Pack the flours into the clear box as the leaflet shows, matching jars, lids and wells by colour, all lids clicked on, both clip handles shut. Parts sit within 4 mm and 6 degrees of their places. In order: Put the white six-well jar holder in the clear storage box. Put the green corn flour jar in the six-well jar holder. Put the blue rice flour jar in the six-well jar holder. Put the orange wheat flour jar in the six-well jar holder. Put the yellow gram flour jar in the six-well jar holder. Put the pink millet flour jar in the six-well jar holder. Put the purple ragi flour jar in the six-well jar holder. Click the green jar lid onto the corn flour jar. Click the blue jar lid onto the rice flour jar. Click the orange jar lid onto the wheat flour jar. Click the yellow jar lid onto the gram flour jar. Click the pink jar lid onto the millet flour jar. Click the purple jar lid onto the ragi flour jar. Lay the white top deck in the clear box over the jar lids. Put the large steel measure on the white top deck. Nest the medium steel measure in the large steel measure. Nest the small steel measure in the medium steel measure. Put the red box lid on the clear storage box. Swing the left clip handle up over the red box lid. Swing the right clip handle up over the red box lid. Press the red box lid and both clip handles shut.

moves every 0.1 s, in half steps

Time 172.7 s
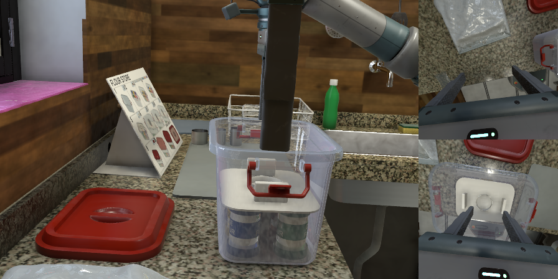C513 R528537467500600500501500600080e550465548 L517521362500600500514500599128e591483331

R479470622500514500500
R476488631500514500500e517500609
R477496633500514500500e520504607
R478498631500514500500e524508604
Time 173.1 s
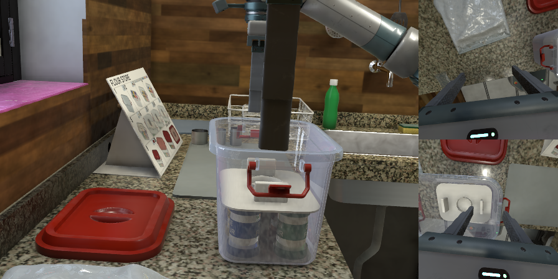C513 R524535490500600499509501600080e554464568 L517521362500600500514500599128e591483331

R478498631502514499500e525514601
R477500633502514499500e528516598
R477504633502514499500e530518593
R477510633500514500500e534522590
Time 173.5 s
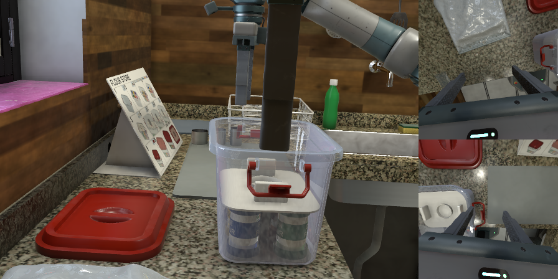C513 R519536514500600500518500598080e559466587 L517521362500600500514500599128e591483331

R478516631500514500500e534526586
R477522629500514500500e535530581
R477526629502514499500
R477528629502514499500
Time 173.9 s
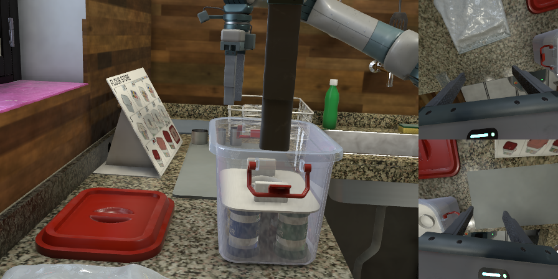C513 R514540537500600499527500596080e566471603 L517521362500600500514500599128e591483331

R477528629502514499500
R478528631501514502500e537532563
R477526629501514502500e538530559
R477526629501514502500e536532553
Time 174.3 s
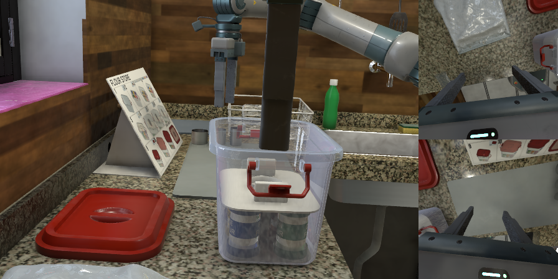C513 R510545560500600500535500594080e573477615 L517521362500600500514500599128e591483331

R477528629502514499500e530532544
R477530629502514499500e529532541
R477528629500514500500e528530537
R477528629501514502500e526530533
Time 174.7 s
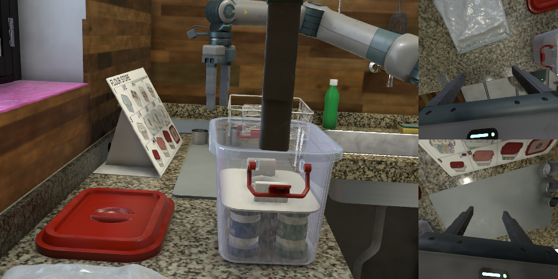C513 R505550583501600499543501590080e579483624 L517521362500600500514500599128e591483331

R477528629501514502500e520530527
R477528629503514501500e514528521
R477528629503514501500e508530516
R477528629503514501500e504528511
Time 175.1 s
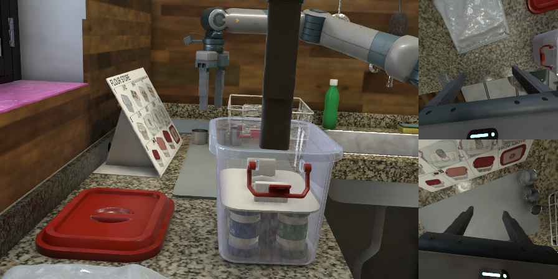C513 R501556606500600500551500586080e583488628 L517521362500600500514500599128e591483331

R477528629500514500500e499526504
R477526629501514502500
R476528627503514501500
R476532625503514501500
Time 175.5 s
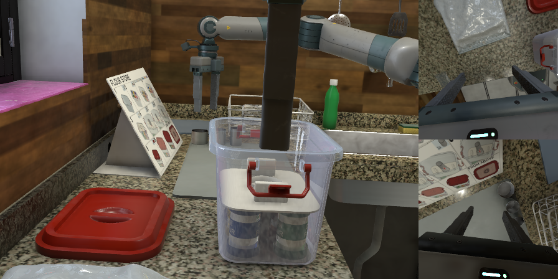C513 R497560626500600499557501582080e582493629 L517521362500600500514500599128e591483331

R478542618503514501500
R481556604503512501500
R487564572
R492560539503504501500
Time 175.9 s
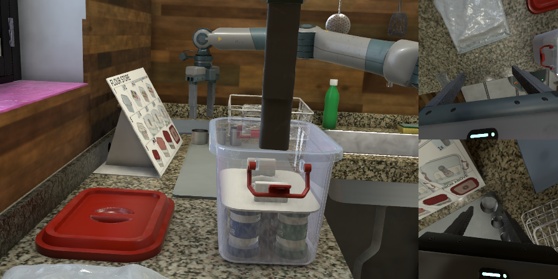C513 R493571646500600499563500577080e576500626 L517521362500600500514500599128e591483331

R498540513
hold
hold
R502498499
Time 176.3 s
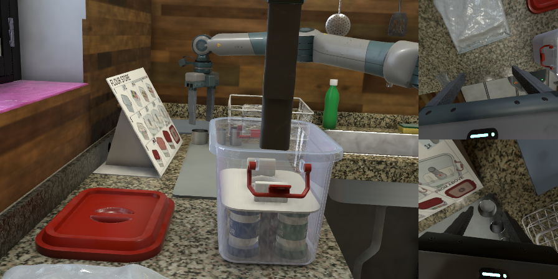C513 R493575647500600500564500577080e576503626 L517521362500600500514500599128e591483331

hold
R502502499500500500495
R499520498
R499540498
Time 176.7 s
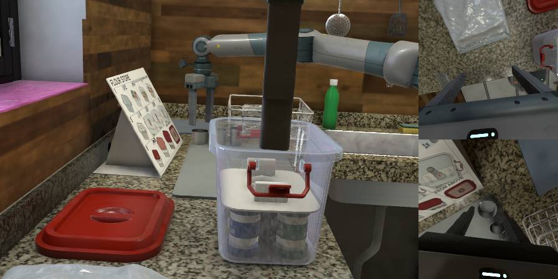C513 R492577647500600500564500577075e575504626 L517521362500600500514500599128e591483331

R499554498
R499552498
R502534499
hold
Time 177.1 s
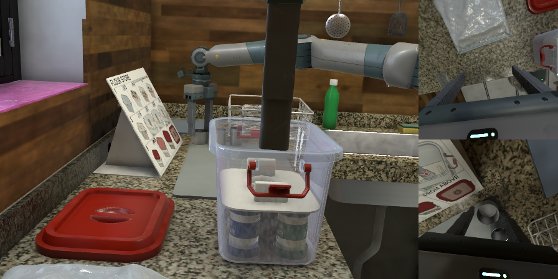C513 R492585646500600500564500577075e574508625 L517521362500600500514500599128e591483331

hold
hold
hold
R502498499500500500460
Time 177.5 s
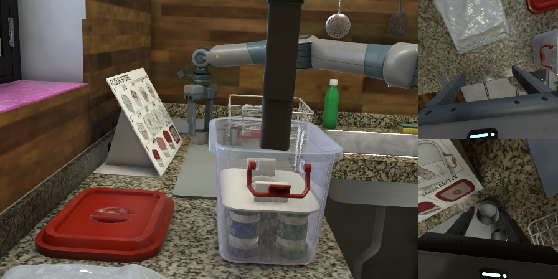C513 R492585646500600500564500577074e575508625 L517521362500600500514500599128e591483331

R502498499500500500460
R502498499500500500460
R504498499500500500490
R504494499500500500490
R502472499500500500490
